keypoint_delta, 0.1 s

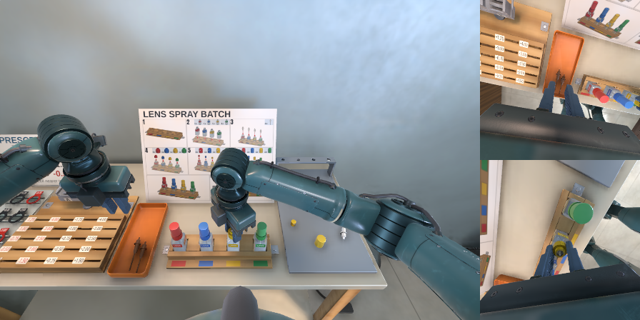R -17 473 286, 0 100 -2, 57 -1 -82, 24. L -279 399 304, -1 99 11, 100 1 2, 20. Base. Head 0 40. Camera 1362, 0 64 76, 100 0 0

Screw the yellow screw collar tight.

R500501500518500498486500502 L500500500500501500500501500 B500500500 E499500
